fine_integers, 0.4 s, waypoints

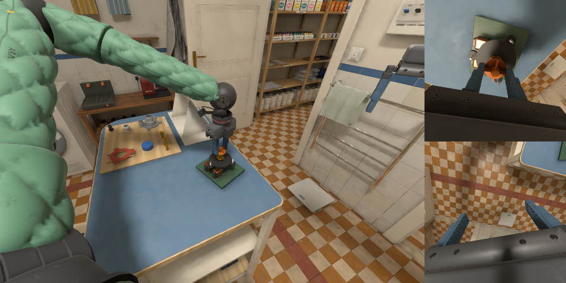R 599 -190 1214, 0 0 -100, 24 97 0, 110. L 613 231 968, 0 1 -100, 94 -35 -1, 40. Base. Head 26 36. Camera 141 37 1372, 73 36 -59, 44 -90 -1
59852,-19033,121381,-3831,-31140,36,11000,61279,23142,96805,-25771,-17859,2,3980,0,0,0,4513,6206

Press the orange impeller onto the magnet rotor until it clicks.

59765,-18853,121581,-3668,-31202,37,11000,61279,23142,96205,-25800,-17889,32,3180,-6,4,3,4521,6206
